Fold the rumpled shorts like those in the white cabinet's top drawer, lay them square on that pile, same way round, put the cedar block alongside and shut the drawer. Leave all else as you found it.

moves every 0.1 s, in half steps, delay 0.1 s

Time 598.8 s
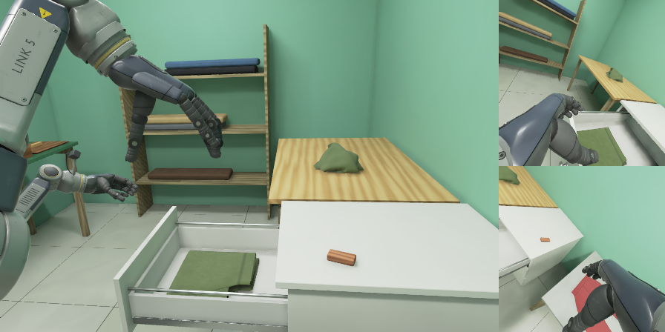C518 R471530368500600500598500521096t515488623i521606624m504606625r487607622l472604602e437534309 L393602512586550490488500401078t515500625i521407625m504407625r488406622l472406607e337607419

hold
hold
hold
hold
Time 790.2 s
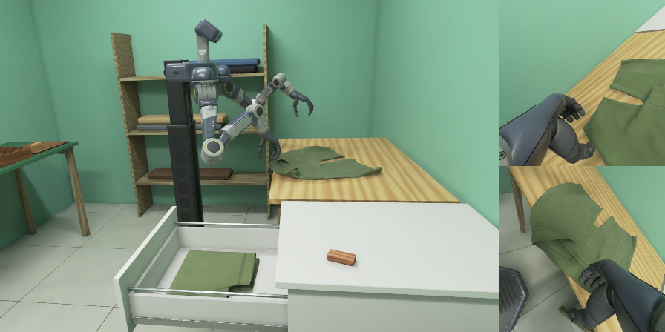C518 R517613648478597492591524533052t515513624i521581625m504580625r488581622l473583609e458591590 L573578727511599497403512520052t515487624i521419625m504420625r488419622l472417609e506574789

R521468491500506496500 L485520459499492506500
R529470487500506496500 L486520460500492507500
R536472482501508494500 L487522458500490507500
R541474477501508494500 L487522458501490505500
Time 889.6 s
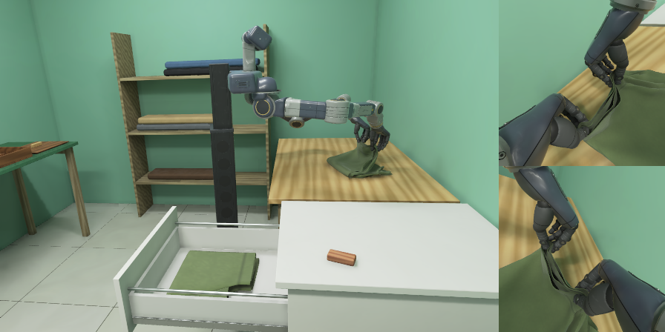C518 R652612654485599504577509563000t516538624i521553626m504553625r487547622l473549609e584554582 L645612685488599491404491528000t515459624i522445627m504446624r487452621l472450610e566584741

R533528507498500503500 L534530508498498503500
R533528507498500503500 L534530508500498504500
R533530507 L533530507
R533530507499500502500 L533530507499500502500
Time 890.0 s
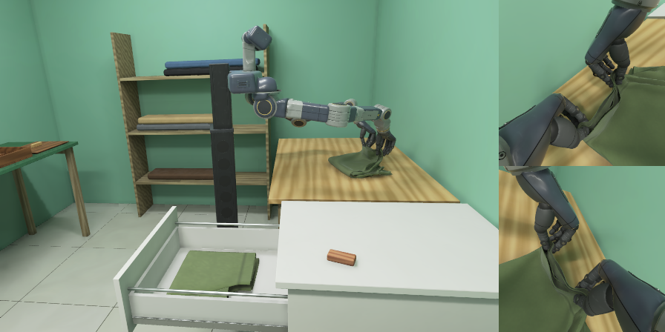C518 R659618655482598504576512563000t516538624i521553626m504553625r487547622l473549609e586557590 L652618687485598489405488527000t515459624i522445627m504446624r487452621l472450610e568582737

R531530506498500503500 L532530509498500503500
R527526506 L528528507
R520522505499502502500 L522522506499500502500
R515514502 L514516504
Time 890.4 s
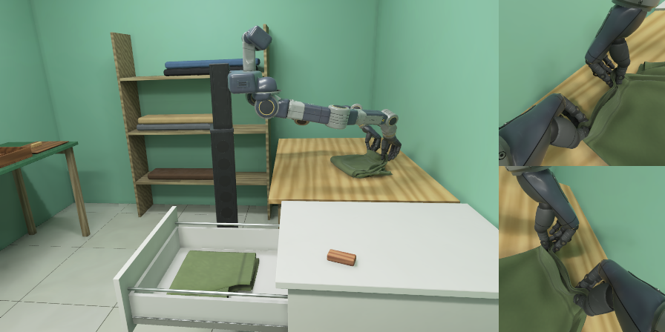C518 R667626657479598503576515563000t516538624i521553626m504553625r487547622l473549609e589562605 L660626688482598488405485528000t515459624i522445627m504446624r487452621l472450610e572578730

R508510502 L508510502
R502504501 L503504502
R497500501 L499500502
hold
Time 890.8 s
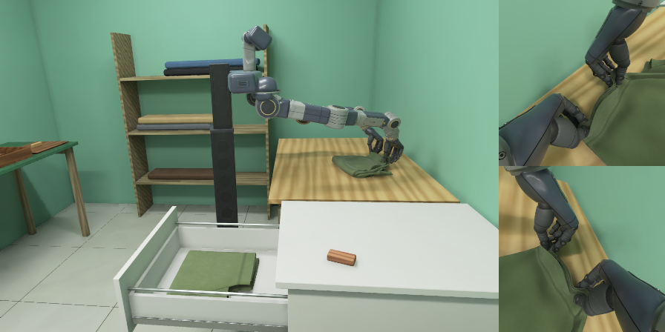C518 R669628657479598503577515563000t516538624i521553626m504553625r487547622l473549609e589562610 L662628689481598488405485528000t515459624i522445627m504447624r487452621l472450610e573577728

hold
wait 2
R494498499
hold
R495498497
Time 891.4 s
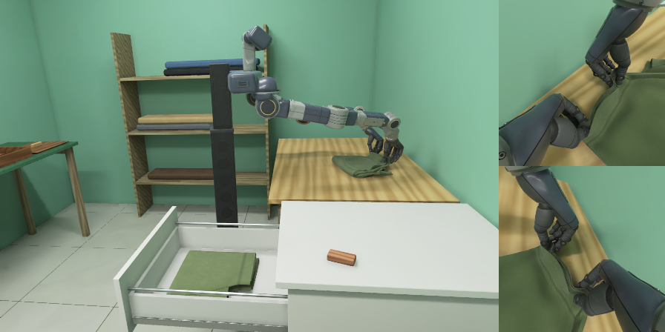C518 R669628657479598503577515563000t516538624i521553626m504553625r487547622l473549609e589563609 L662628689481598488405485528000t515459624i522445627m504446624r487452621l472450610e573577728

hold
hold
L497498501502500501500
hold
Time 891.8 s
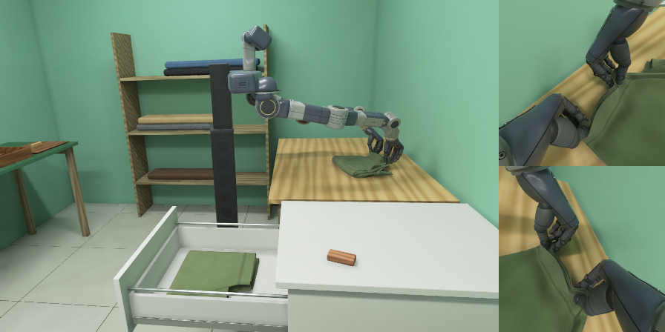C518 R669628657479598503577515563000t516538624i521553626m504553625r487547622l473549609e589563609 L662628689481598488405485528000t515459624i522445627m504447624r487452621l472450610e573577728

R496498500
L497500501499500497500
R497500501499498497500 L499502502500500496500
R499502502500498496500 L499504502500500496500
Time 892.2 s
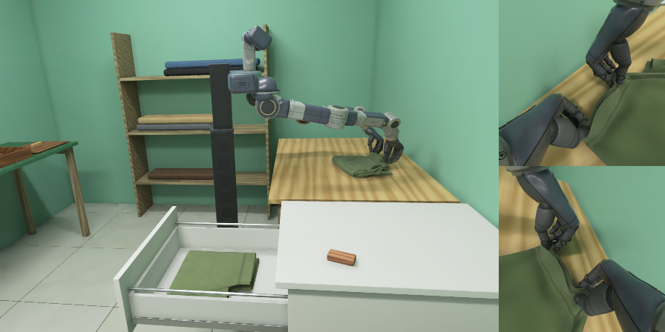C518 R669628657479598503576514563000t516538624i521553626m504553625r487547622l473549609e589563609 L663628689482598489405486528000t515459624i522445627m504446624r487452621l472450610e573577728

R499504502501500494500 L499504502503500495500
R498504499501500494500 L499506502503500495500
R498504499501500494500 L500504500501500494500
R499504502501500494500 L500504500501500494500
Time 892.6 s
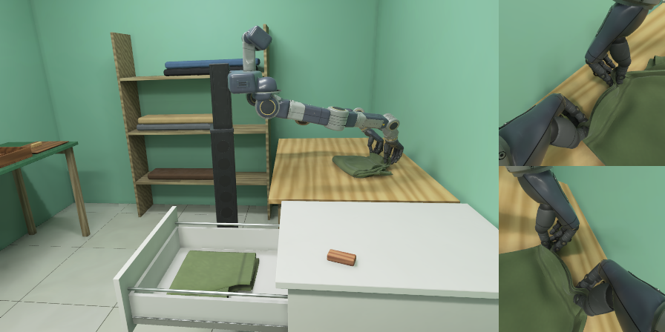C518 R670629657483598504577511563000t516538624i521553626m504553625r487547622l473549609e589564607 L663629689486598490404489527000t515459624i522445627m504447624r487452621l472450610e572579729

R499504502 L499504502
R500502500502500497500 L499502502500500496500
L499500502
hold
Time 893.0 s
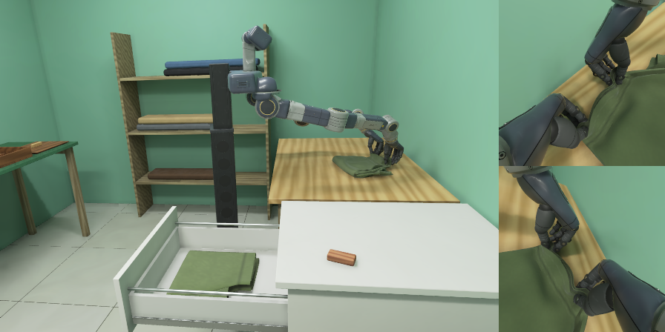C518 R670630658486599505577508563000t516538624i521553626m504553625r487547622l473549609e589565606 L664631689489599491404492527000t515459624i522445627m504446624r487452621l472450610e571580730

hold
hold
R497500501499500497500t503529487i498481492m500493497r500501500l500502500 L500500500501502498500t503475488i498519492m500504498r500499501l500498500e503490499
R500500500500500496500t501514494i499493497m500501499r500508501l498508501 L500500500500502496500t502489495i499508496m500498500r500493501l499494500
R502498501501500494500t500498499i500507500m500509500r500512501l499515500 L502496501501500494500t500506500i499495498m500491501r500486500l499486501
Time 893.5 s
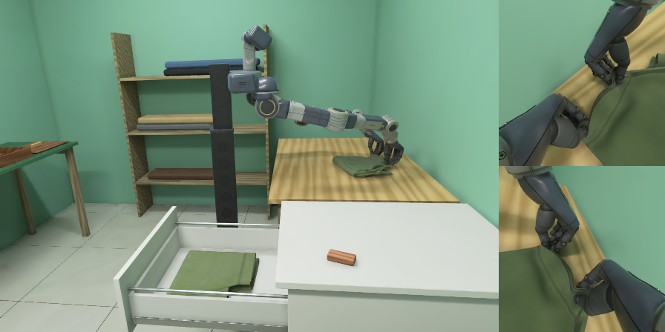C518 R671631658487599505577507563001t516538624i521554627m503554625r487549622l472551610e588565605 L664631689491599491404493528000t515459624i522445627m504446624r487450622l472448609e571580730

R502496501501500491500t499491500i500511500m501511500r500514500l500516500e500498493 L503496502502500492500t500513501i499489500m500489501r500488500l500485500
R505498503503500488500t499489501i500514500m500510500r501510500 L506498501502500489500t500515501i499490499m500490501r501493499l501490500
R508496502504500486500t499490501i500509498m500505500r500507499 L508498502502500485500m500496501r500495500l501495499
R510496503504500486500t500497500i500502498m500501500 L510496503502500485500t500504500i500499499r500496500
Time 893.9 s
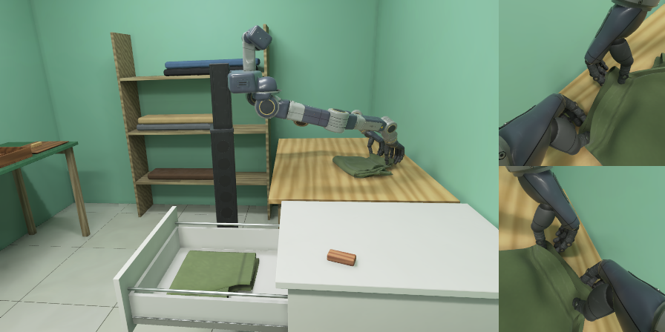C518 R673631658494600506577500563021t515530624i521566627m504565625r488563622l472566610e588565603 L666631689497600492404499528020t515470624i521435625m504435625r488438621l472434610e571581731

R510494503502500485500i500498499 L511494504504500486500i500501500
R510490503502500485500t500502500 L510492503504500486500t500500501
R508488502504500486500t500505499i500501500r500497500l500497500 L506488501503500488500t500499501
R503482502503500488500t501509498i500499499m500499499 L504482500502500489500t500499500
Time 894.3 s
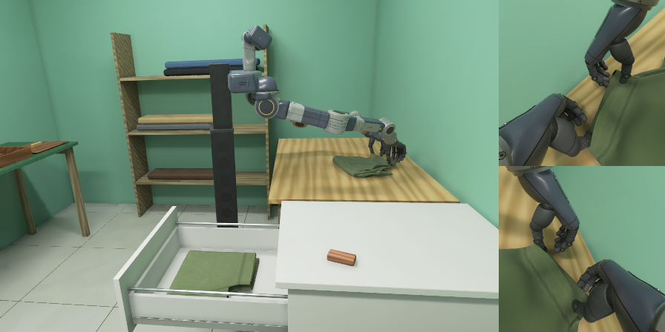C518 R676629659506599508577490563021t515529624i521566625m504565625r487565621l472566610e587567599 L670629690509599495404510528022t515472625i521435625m504435626r487435622l472433609e569583733

R502478501503500490500t500500501i500499500m500499500r500501500l500501500 L502478501502500489500
R500478500501500494500t500497501m500500501r500502500 L500478500501500491500
R497482501500500496500m500500501 L499484502
L499492502501500498500
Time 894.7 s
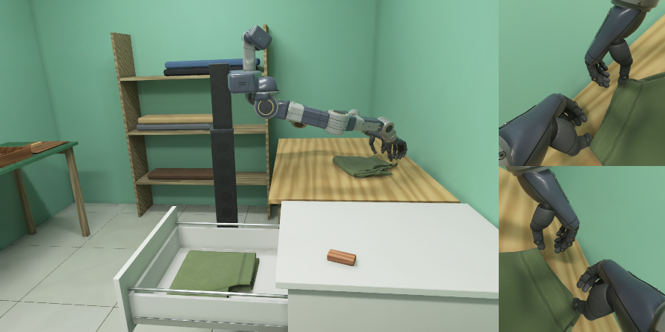C518 R677625659512599510576485563020t515530624i521565625m504565626r487565621l472567610e587566596 L671625690514599495405515528021t515471624i521435625m504435626r487435622l472433609e568584735

L497496501
hold
hold
L497498501
hold
R497498501
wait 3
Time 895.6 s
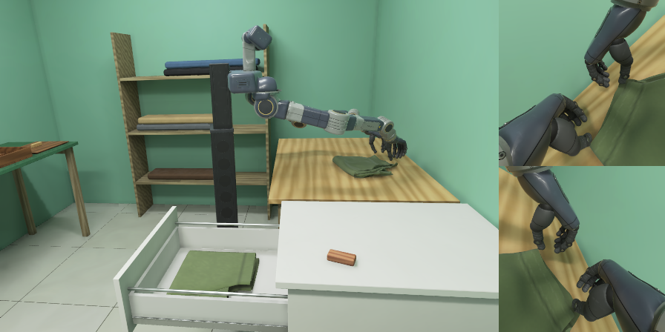C518 R677625659512599510576485563020t515529624i521565625m504564626r487565621l472567610e587566596 L671625690515599496405515528021t515471624i521435625m504435626r487435622l472433609e568584735

R491486499t500492500i500508500m500508500r500508500l501508500e502488497 L491488499t500509500i500491500m500491500r500491500l500491500
R483474497t500483500i500516500m500513500r500514500l500513500e499478481 L483476497t500517500i500483500m500487500r500483500l500486500
R472460496t500480500i500519500m500519500r500519500l500516500 L474464497t500519500i500481500m500481500l499482500
R463454492t500486500m500514500r500513500l501511500 L465456493498498499500r500488500l501487500
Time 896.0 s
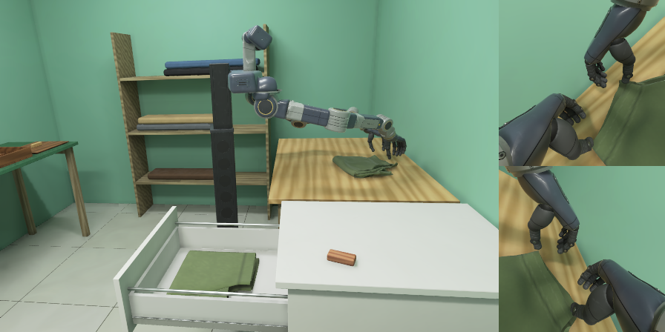C518 R675620659512599510576484563048t515515625i521579625m504577626r487578622l472580610e586561591 L668620690515599496405516528049t515486624i521420625m504422626r487420622l472419610e567584737

R450448483500504500500r500508500 L449452492498496499500
R436448470500508500500l500504499 L434452490500492500500
R431454460500510500500e469448429 L424454491502490501500e483512525
R429462454502510501500e465450433 L421460489501490503500e483510522
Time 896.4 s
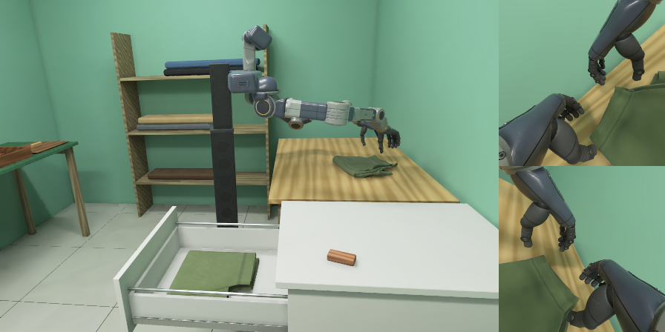C518 R664611654513599509578484560062t515508625i521585625m504585626r487586622l473587609e583554581 L657611688516599496404517524062t515492624i521415625m504414626r487415622l473412609e564587741

R429470452502510501500l500501500e458458437 L420468491499490502500e482514515
R430476450499510502500e455466442 L418476490500488500500e481520510
R427486451499510502500e451474444 L416486489500490500500e478524506
R423494453500510500500e446484446 L413494487500492500500e476526505
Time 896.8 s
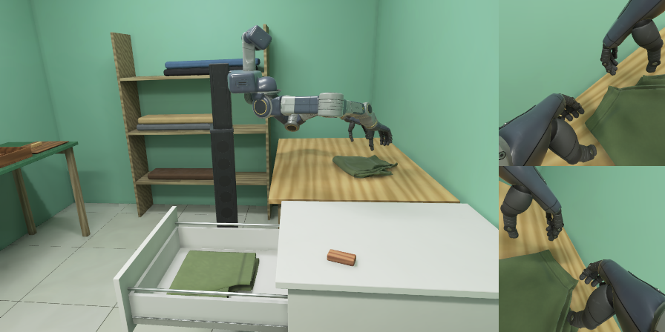C518 R649605643514599508583484554062t515508625i521585625m504585626r487586622l472588609e573544566 L640605686517599497403517515062t515492624i521415625m504414626r487414622l473412609e559591746

R419498456501508498500e440492444 L411500486500492500500
R418500457502506497500e434498446 L412502484501494498500
R420502458502506497500 L415502483501494498500
R421504461503506499500 L417504484501494498500
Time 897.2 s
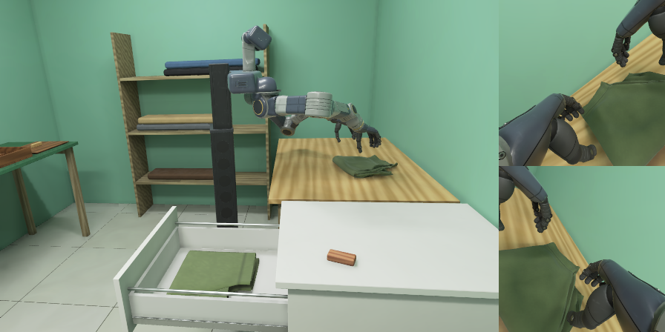C518 R630605632517598509586481548062t515508625i521585625m504585626r487586622l472588609e556542550 L619605682519598498402519509062t515492624i521415625m504414626r487414622l473412609e552599746

R429504466503504499500 L426506485501496498500
R442504473501504498500 L438506487501496498500
R457504482 L455504490500496500500
R470502487500502500500e472498488 L467502493
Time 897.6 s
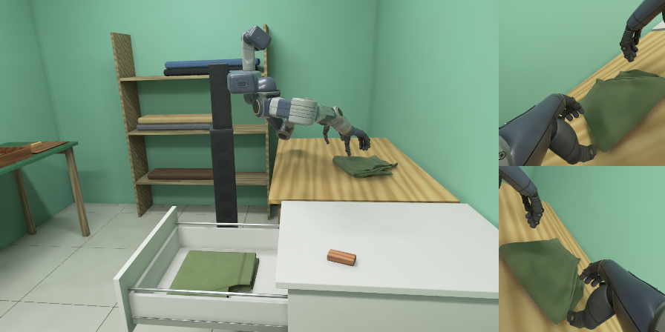C518 R617606625519598510587479545062t515508625i521585625m504585626r487586622l472588609e542546544 L606605679521598499402521506062t515492624i521415625m504414626r487414622l473412609e548604744

R483500493 L483502497
L493502500500500500500
hold
hold
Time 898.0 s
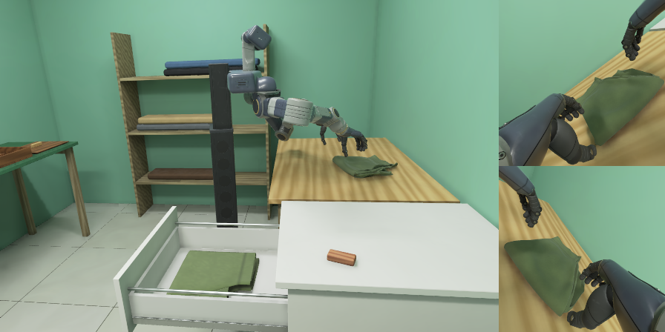C518 R615606624519598510587479544062t515508625i521585625m504585626r487586622l472588609e540545543 L604606679521598499402521506062t515492624i521415625m504414626r487414622l473412609e547605743

hold
hold
hold
R499500502
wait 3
R499502502500502500500 L502502501
R502508504500504500500 L505508503
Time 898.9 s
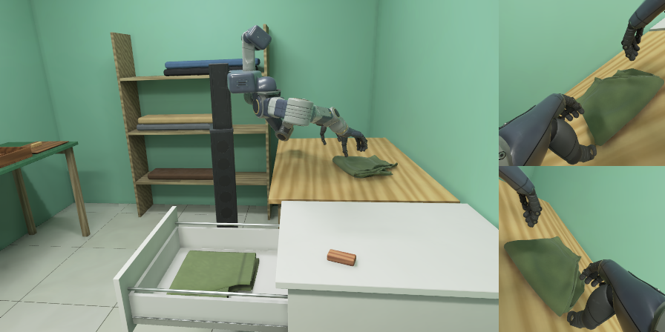C518 R615606624519598510587479544062t515508625i521585625m504585626r487586622l472588609e541546543 L604606679521598499402521506062t515492624i521415625m504414626r487414622l473412609e547605743

R504514505500506500500 L508514507500498500500
R506520506498506499500 L509518508
R506524506499508497500 L512522507499498497500e489504507
R506530506501510498500 L515528506
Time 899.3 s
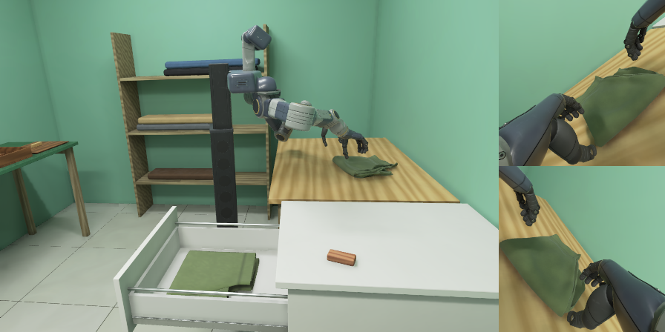C518 R617609625519598509589479541062t515508625i521585625m504585626r487586622l472588609e542551543 L606609679521598499402521505062t515492624i521415625m504414626r487414622l473412609e545606744

R505532507500510500500 L514530508501496498500
R505532507498510499500 L510532506
R504532505499512497500 L509532505498498499500
R501534503501512498500 L507534504498498499500
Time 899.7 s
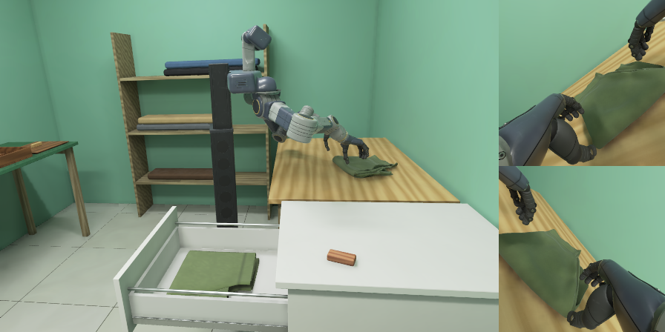C518 R619617626521598507592478533062t515508625i521585625m504585626r487586622l472588609e544565546 L610616681522598500402522503062t515492624i521415625m504414626r487414622l473412609e540608745

R499534502e499532509 L501536503
R497534501 L499536502501498498500
R497532501 L497534501e481510501
R497532501 L497534501e482508503
